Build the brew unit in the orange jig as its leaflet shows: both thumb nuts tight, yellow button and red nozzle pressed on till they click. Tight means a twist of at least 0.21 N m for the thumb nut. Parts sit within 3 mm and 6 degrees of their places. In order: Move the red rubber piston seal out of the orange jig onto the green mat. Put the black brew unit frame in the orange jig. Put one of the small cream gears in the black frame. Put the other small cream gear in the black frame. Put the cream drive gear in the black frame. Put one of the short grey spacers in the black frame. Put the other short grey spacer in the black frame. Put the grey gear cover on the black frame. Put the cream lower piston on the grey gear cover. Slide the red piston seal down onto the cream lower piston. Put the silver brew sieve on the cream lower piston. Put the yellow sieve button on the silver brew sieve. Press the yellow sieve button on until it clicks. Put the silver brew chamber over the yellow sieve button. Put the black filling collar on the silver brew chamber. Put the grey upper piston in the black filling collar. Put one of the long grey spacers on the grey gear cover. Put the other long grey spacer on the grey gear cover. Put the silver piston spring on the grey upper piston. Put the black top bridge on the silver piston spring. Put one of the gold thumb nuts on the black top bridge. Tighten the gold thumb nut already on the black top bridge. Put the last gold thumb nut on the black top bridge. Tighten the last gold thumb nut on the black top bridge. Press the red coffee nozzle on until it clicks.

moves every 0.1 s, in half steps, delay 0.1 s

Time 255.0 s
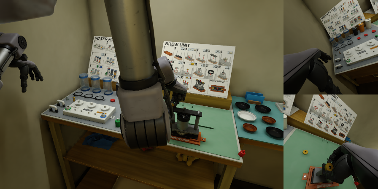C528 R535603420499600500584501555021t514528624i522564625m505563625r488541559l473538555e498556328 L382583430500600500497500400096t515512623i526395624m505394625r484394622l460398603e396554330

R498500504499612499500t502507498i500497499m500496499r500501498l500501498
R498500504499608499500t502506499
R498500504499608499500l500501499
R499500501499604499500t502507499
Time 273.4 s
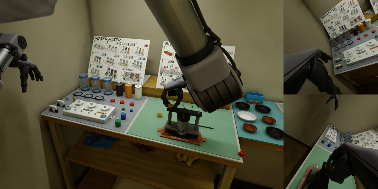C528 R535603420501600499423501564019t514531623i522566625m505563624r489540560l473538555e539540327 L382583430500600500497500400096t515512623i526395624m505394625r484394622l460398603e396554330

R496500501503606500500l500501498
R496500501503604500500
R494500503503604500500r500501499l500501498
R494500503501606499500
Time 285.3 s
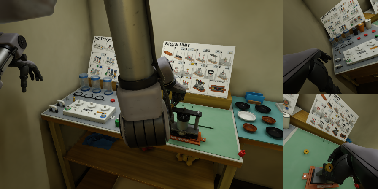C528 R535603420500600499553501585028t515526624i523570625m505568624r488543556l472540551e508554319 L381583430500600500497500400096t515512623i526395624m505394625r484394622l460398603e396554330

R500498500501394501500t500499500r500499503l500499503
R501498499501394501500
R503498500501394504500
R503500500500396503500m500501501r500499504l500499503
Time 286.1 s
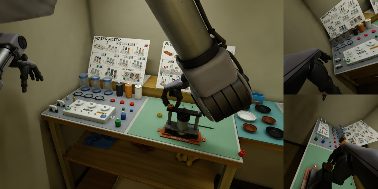C528 R535603420502600501415501553031t514524624i523570625m505569625r489540564l473538558e540540332 L382583430500600500497500400096t515512623i526395624m505394625r484394622l460398603e396554330

R500496503497392503500t501501501i500498500m500498500l500500501
R500496503499394501500t501504501i500495500m500495500r500500501
R499498501497402500500t500505500i500495500m500495500
R499498501497436500500t500502499i500498499m500500499
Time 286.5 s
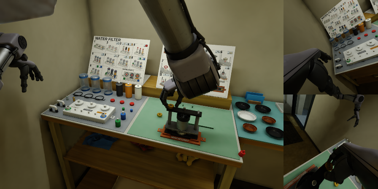C528 R535603420500600502402500478025t515527625i522568626m505566625r489540566l473538559e531540355 L381583430500600500497500400096t515512623i526395624m505394625r484394622l460398603e396554330

R500498500497484500500t500505499i500496499m500499499r500500499l500500499
R503500497497536500500t501509497i500494498m500497498r500500497l500500497
R501500499497576500500t501510498
R500500497500594500500t501509497i499493498m500497499r500500497l500500498
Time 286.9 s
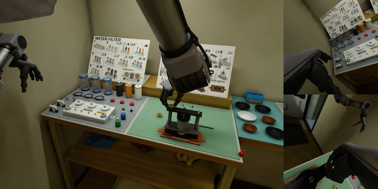C528 R535603420501600500400501498020t514531623i522567625m505564624r489540564l473538557e533541350 L381583430500600500497500400096t515512623i526395624m505394625r484394622l460398603e396554330

R499498499500596500500m500497499r500500497l500500498
R499498499501598501500t502510497i499491498m500495499r500500497l500500498
R497498500501600501500i499492498r500500497l500500498
R496498498501598501500t503511497r500501497l500501498
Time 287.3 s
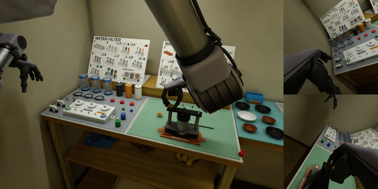C528 R535603420501600499424502565019t514531623i522566625m505563624r489540560l473538554e540540329 L382583430500600500497500400096t515512623i526395624m505394625r484394622l460398603e396554330

R497500500503596500500m500497499r500501497l500501498
R496500501503596500500
R496498501503598500500r500501498l500501498
R496498501503600500500
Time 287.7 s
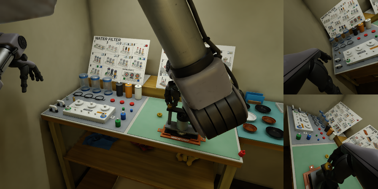C528 R535603420500600499486501599019t514530623i522566625m505563624r488541557l473539552e529546317 L382583430500600500497500400096t515512623i526395624m505394625r484394622l460398603e396554330

R497500503501598499500
R496500504501598499500
R497498506500596497500
R498500504500598497500
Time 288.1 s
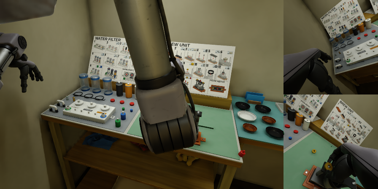C528 R535603420499600499555501583019t514530623i522566625m505563624r488542556l472539551e509554319 L382583430500600500497500400096t515512623i526395624m505394625r484394622l460398603e396554330

R498500504500592497500
R497498503500556497500
R497498503501522499500
Rt505511498m500496499r500501500l500501500
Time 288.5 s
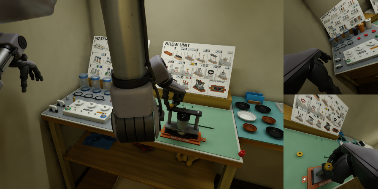C528 R535603420500600500585500552019t513531623i522566625m505563624r488542556l472539551e499556326 L382583430500600500497500400096t515512623i526395624m505394625r484394622l460398603e396554330

hold
Rt504508498i499495499m500497499
Rt501503499i500498500m500499500
R499500501500494500500t499500500i500500499m500501500r500499500l500499500
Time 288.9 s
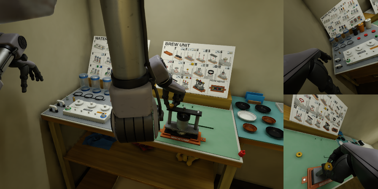C528 R535603420500600500585500552020t514530624i522567625m505563625r488543556l472540551e498556326 L382583430500600500497500400096t515512623i526395624m505394625r484394622l460398603e396554330

R499502501499458501500t500499500i500501500
R500502500499420501500m500501500
R501500499500402500500t500499499i500501500m500501499
R501500499501398501500t500499499i500502500m500502499
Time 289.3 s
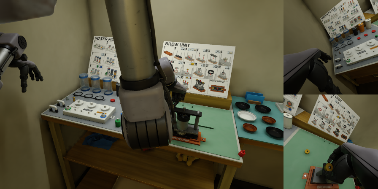C528 R534603420500600499551501586025t514527624i522568625m505565624r488542556l472539551e509554319 L381583430500600500497500400096t515512623i526395624m505394625r484394622l460398603e396554330

R503500500501396501500t499500499i500501500m500502500
R503498500501398501500
R501500499501400501500
R503500500500400503500
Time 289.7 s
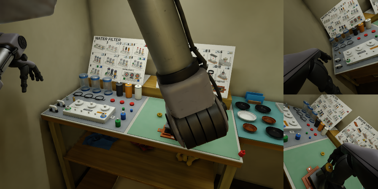C528 R534604420501600500475501597027t513526623i522569625m505567624r488542556l472539551e531545317 L382583430500600500497500400096t515512623i526395624m505394625r484394622l460398603e396554330

R503500500500400503500
R501498501500404503500t501499501m500501500r500499503l500499503
R500498500500440503500t501498501i500501500m500502500r500499505l500499504
R500498500500480503500t501498501m500502501r500499507l500499505
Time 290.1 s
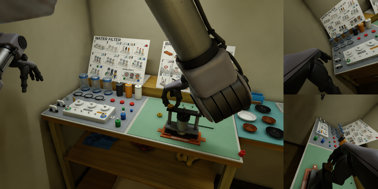C528 R535603420501600501423500564028t514525624i522569625m505568624r488541559l473538554e540540329 L382583430500600500497500400096t515512623i526395624m505394625r484394622l460398603e396554330

Rr500499506l500499505
Rt501499500
Rr500500502l500500502
Rl500500501
